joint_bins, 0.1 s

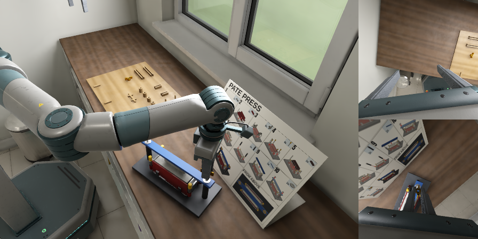R joints 78 95 -71 61 -92 96 -140, 331 -885 158, 0 -1 -100, -96 -28 0, 17. L joints 109 37 -94 81 104 -100 45, 676 256 292, 0 0 -100, 0 -100 0, 128. Torso joints 659. Base. Camera -72 -1119 795, 56 48 -68, 65 -76 0

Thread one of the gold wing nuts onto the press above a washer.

127 128 127 128 129 127 128 0 128 128 128 128 128 128 128 255 128 128 128 128
